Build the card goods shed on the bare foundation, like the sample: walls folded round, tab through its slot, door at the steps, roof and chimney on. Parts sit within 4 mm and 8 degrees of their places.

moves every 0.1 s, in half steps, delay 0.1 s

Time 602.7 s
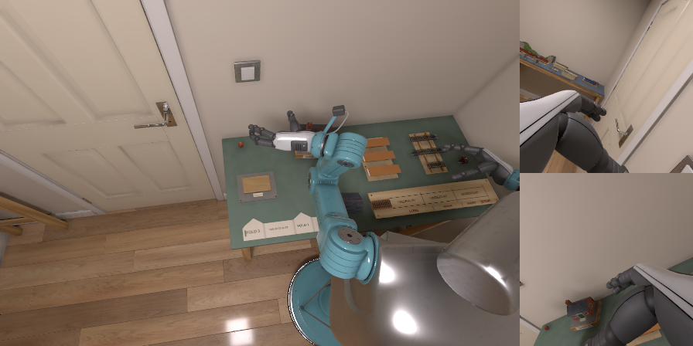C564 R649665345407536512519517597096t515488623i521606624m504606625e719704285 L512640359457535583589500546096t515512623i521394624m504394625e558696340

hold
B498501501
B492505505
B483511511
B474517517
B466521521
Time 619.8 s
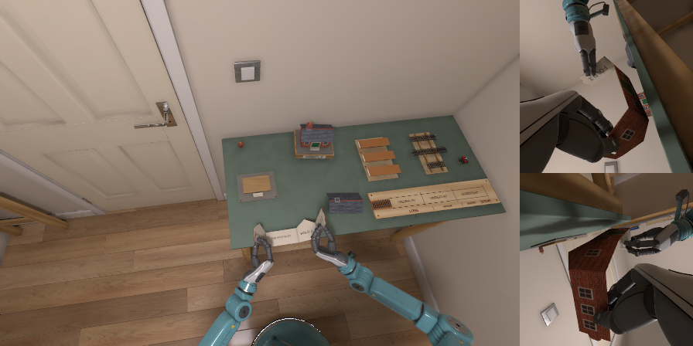C564 R559716306478450584403520486000t515539624i521552626m504551624e650721227 L507733297483509598411541481000t516460624i521447625m504449624e453730185

R450472520499492457500t500509497i499493497 L505480522492502512500e633556475
R451478518499494457500t500510497 L500484522491502509500e609536496
R451484518501496458500t501512496i500492497 L500484522492500507500e568516516
R453490519502496456500t501514495m500496498 L502484523495500506500
R454492515502496456500i499491497 L504484524497500505500
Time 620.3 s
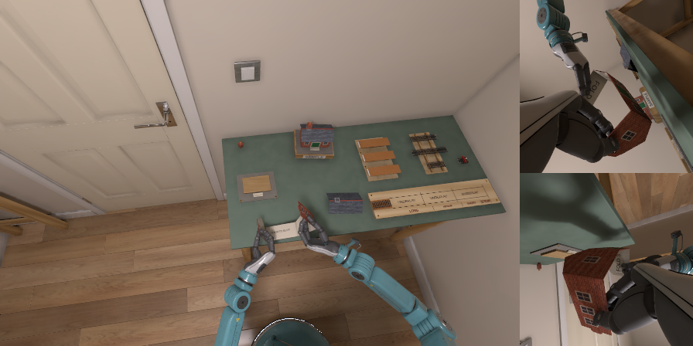C564 R545710311455463581419555481000t515539625i521551625m504552625e639725231 L508727303485513598407531482000t515460624i521448625m504448624e477739183

R456496512504494455500 L505484522497500505500e505496527
R457500510504494455500 L502484519498500504500
R460506509506494452500t501512496i499492497 L501486516498502504500
R462510508507492450500t501510497i500494498m500498499 L501488516e492496521
R466514505507492445500 L500490513501500503500e487494518
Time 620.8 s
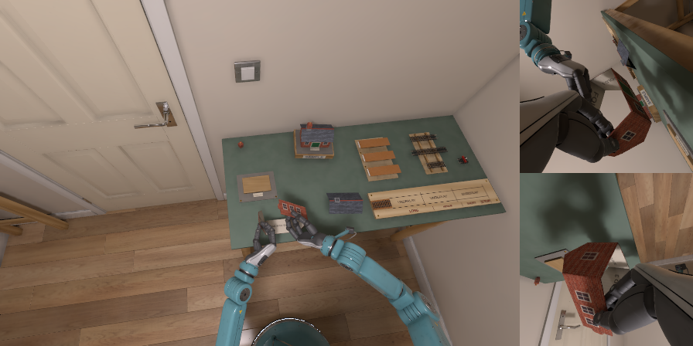C564 R533710314440481577449584481000t515539624i521551626m504551624e628720244 L509724308485515598405526482000t515460624i521448625m504448624e479739190

R470516503507492445500i500493497 L501494512501500503500e488494514
R473516500507494450500t500511496i499492497 L501494507i500508497m500504498e493496510
R480516499506494456500 L500496504499500502500
R487514498503496468500
R492510498502498479500
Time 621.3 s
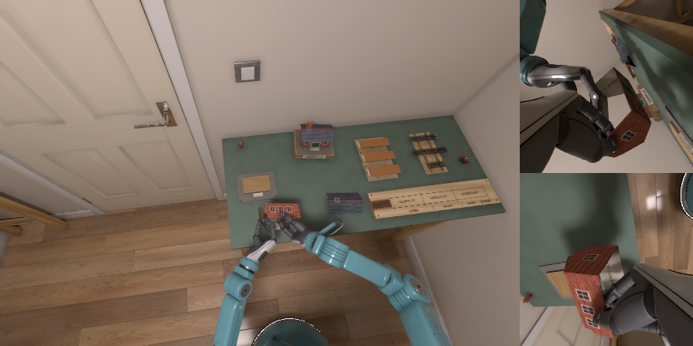C564 R525715315431506573492599485000t515539624i521552626m504551624e618710255 L509722311485514598405524482000t515460624i522448625m504448624e477738193

R496506498501498489500
hold
R500500500500500500500
hold
R500500500
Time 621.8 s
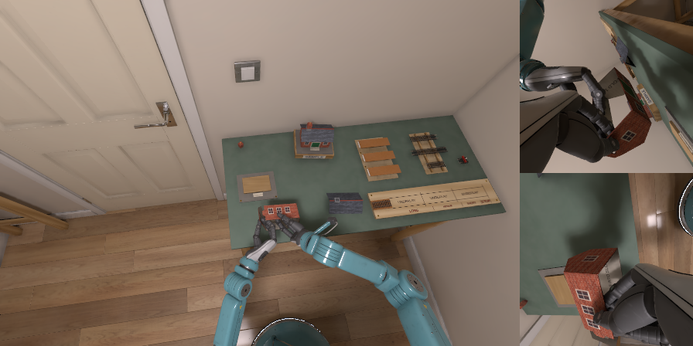C564 R524716314431512572503599486000t515539624i521552626m504551624e616708257 L509722311485514598405524482000t516460624i522448625m504448624e477738193

R504502500 L503500499499502506500
R514502503501500498500 L508498502497504519500
R519502503500500496500 L513496502497506528500
R519502503500498496500 L514498503496508530500
R513502502t499510497 L511500501496506525500
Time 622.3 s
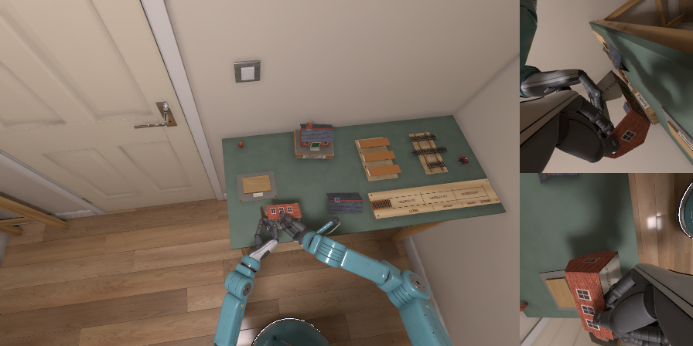C564 R527717315431513572504599486000t515539624i521552626m504551624e617708257 L511721311486514598402511485000t516460624i522448625m504449624e477737195

R504502500501500498500 L506500501497504514500
Rt499511496i499491496 L504498500499502506500
Rt499510497
Ri499492497 L500500500
hold
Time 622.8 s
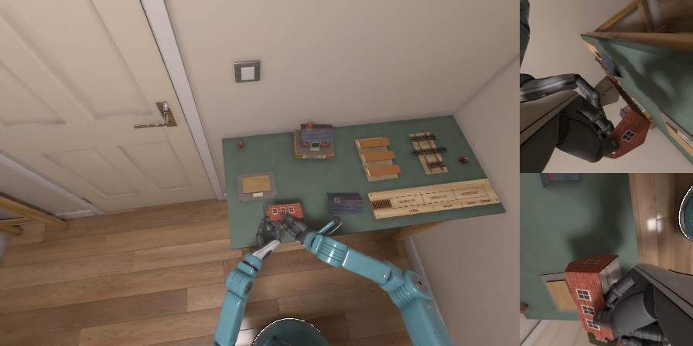C564 R528717315431513571505599486000t515539625i521552626m504551624e619708257 L512721311488514598401501488000t516460624i522448625m504449623e477736197

hold
R502502501 L503500499499500506500
R506502501501500498500 L504500500499502511500
R506502501 L504498500499502511500e487494509
L503500499498502508500
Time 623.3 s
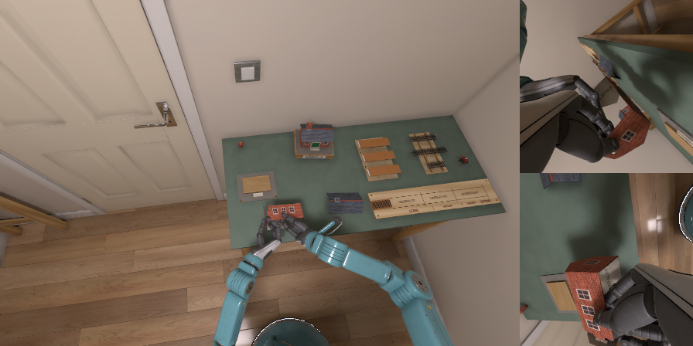C564 R529717315431514571506599487000t515539625i521552626m504551624e619708257 L513721311488513598401496488000t516460624i522448625m504449623e477736198

hold
L502500501
hold
L500500500
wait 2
R497500501 L500500500499500502500
